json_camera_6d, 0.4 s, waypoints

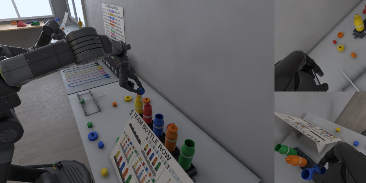R 10 -10 760, 77 60 22, -51 79 -35, 2, tips 16 35 124, 16 58 125, 6 45 62, -10 43 56, -22 42 51. L -385 -214 1017, 1 83 55, -95 19 -26, 8, tips 15 -30 125, 15 -63 126, 6 -43 75, -10 -40 66, -22 -39 59. Base. Camera 732, -1 -83 -56
{"right": {"position": [0.010, -0.010, 0.760], "rotation": [0.383, -0.155, -0.910, -0.509, 0.787, -0.349], "gripper": 0.002, "thumb": [0.016, 0.035, 0.124], "index": [0.016, 0.058, 0.125], "middle": [0.006, 0.045, 0.062], "ring": [-0.010, 0.043, 0.056], "little": [-0.022, 0.042, 0.051]}, "left": {"position": [-0.385, -0.214, 1.017], "rotation": [0.325, 0.521, -0.789, -0.946, 0.190, -0.263], "gripper": 0.008, "thumb": [0.015, -0.030, 0.125], "index": [0.015, -0.063, 0.126], "middle": [0.006, -0.043, 0.075], "ring": [-0.010, -0.040, 0.066], "little": [-0.022, -0.039, 0.059]}, "base": [0.000, 0.000, 0.000]}

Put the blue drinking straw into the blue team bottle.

{"right": {"position": [0.092, -0.031, 0.714], "rotation": [0.480, -0.546, -0.687, -0.354, 0.596, -0.721], "gripper": 0.000, "thumb": [0.018, 0.049, 0.119], "index": [0.019, 0.044, 0.120], "middle": [0.006, 0.045, 0.062], "ring": [-0.011, 0.042, 0.056], "little": [-0.022, 0.041, 0.051]}, "left": {"position": [-0.385, -0.214, 1.017], "rotation": [0.325, 0.520, -0.790, -0.946, 0.190, -0.263], "gripper": 0.008, "thumb": [0.015, -0.030, 0.125], "index": [0.016, -0.063, 0.126], "middle": [0.006, -0.043, 0.074], "ring": [-0.010, -0.040, 0.066], "little": [-0.021, -0.039, 0.060]}, "base": [0.000, 0.000, 0.000]}
